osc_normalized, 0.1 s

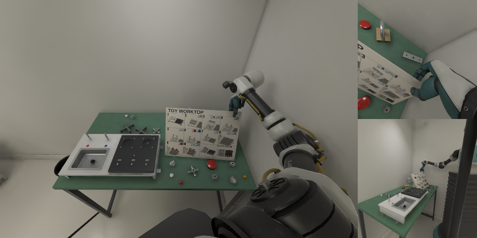R 407 -594 1055, -28 19 -94, 77 -54 -34, 25, tips 16 27 125, 24 67 125, 6 67 125, -10 40 64, -21 39 57. Base. Head -30 44. Camera 62 -48 1568, 62 -36 -70, -50 -87 0

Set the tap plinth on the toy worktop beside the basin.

[0.007, -0.012, 0.038, 0.000, 0.000, 0.000, 0.49, 0.000, 0.000, 0.000, 0.000, 0.000, 0.000, 0.000, 0.000, 0.000, 0.000, 0.000, 0.006, 0.000, 0.000, 0.000, 0.000, 0.000, 0.000, 0.000, 0.000]
